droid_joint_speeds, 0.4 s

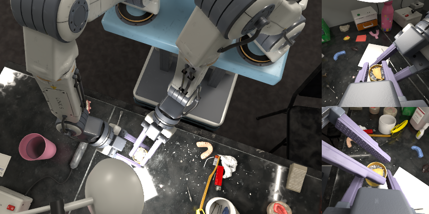R joints 2 44 117 -106 -46 27, 678 -30 103, 6 69 -72, 100 -9 0, 46. L joints -35 34 142 17 -48 -2, 684 -30 145, 75 -25 -61, -32 -95 0, 30. Torso joints 694. Camera 713 50 877, -25 -9 -96, -34 94 0

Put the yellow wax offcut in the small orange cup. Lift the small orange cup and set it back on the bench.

[0.23, 0.10, 0.65, 0.85, 0.08, -1.04, 0.50, 0.41, -0.30, 0.02, -0.40, 0.28, -0.01, 0.49, 0.000]
